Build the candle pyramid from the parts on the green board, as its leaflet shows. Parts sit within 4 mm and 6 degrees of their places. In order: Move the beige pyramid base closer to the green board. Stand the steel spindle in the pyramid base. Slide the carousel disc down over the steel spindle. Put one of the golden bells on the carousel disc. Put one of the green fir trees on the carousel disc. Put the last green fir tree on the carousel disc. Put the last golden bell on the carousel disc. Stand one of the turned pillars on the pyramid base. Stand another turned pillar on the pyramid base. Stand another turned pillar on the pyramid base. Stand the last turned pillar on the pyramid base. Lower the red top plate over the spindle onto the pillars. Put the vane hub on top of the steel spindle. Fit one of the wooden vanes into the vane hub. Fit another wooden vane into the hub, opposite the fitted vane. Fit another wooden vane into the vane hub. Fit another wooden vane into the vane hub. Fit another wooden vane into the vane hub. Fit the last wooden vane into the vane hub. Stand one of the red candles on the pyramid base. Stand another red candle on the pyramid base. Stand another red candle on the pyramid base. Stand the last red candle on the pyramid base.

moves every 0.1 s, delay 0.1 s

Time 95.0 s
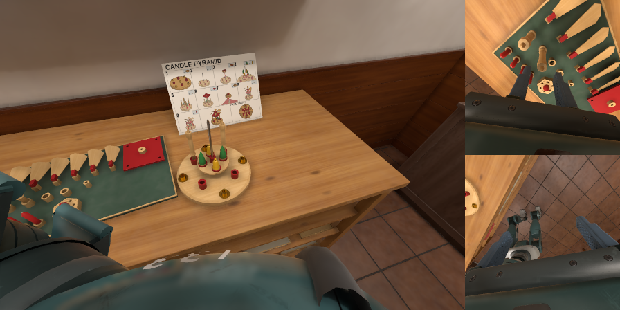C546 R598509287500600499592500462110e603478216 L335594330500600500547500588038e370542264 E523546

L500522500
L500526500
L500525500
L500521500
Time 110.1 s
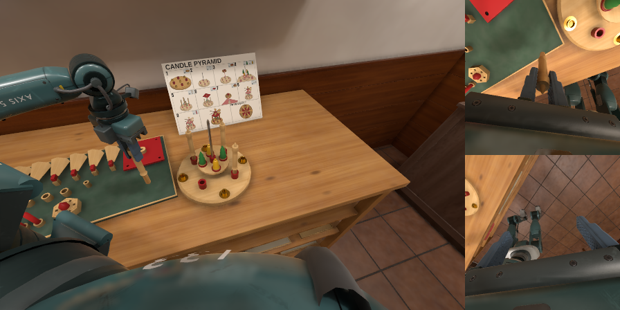C546 R598509287500600499592500462110e603478216 L437591340500600500591500459018e376538290 E523546

Re500501500 L561506508501512500500e535497551
L560506508501512499500e539497547
L553505507500511499500e538498539
L540504505500508499500e532500528
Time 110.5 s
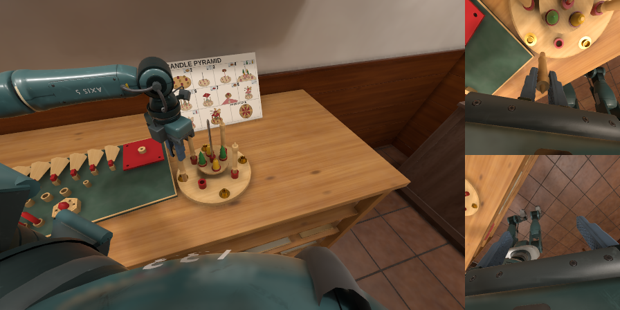C546 R598509287500600499592500462110e603478216 L464594343500600500582500443018e392537313 E523546

L527502503500506499500e521500517
L512501501e510498507
Le503500502
L500500501
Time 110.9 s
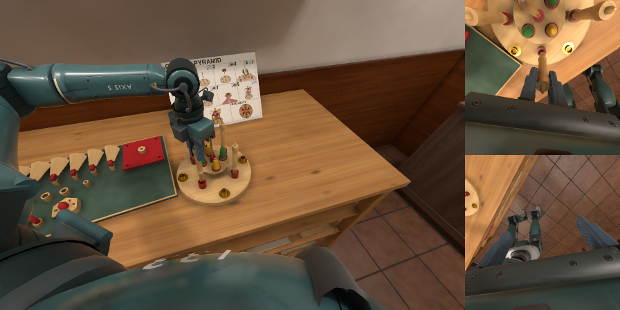C546 R598508287500600499592500462110e603478216 L474594344500600500578500437018e402536322 E523546

hold
hold
L499502500
L498504500
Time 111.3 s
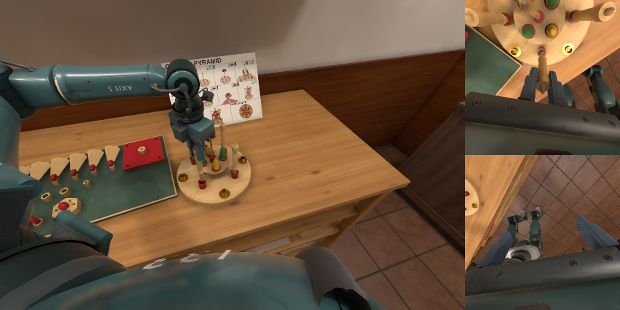C546 R598509287500600499592500462110e603478216 L474595344501600500578500437018e402537322 E523546

L498506500
L499506500501500500500
L500505501
L500505500
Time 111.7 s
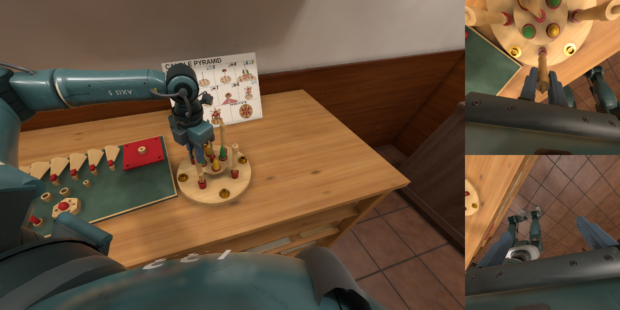C546 R598509287500600499592500462110e603478216 L474597344501600501578500437018e401538322 E523546

L500506500
L500506500
L500505500
L500505500
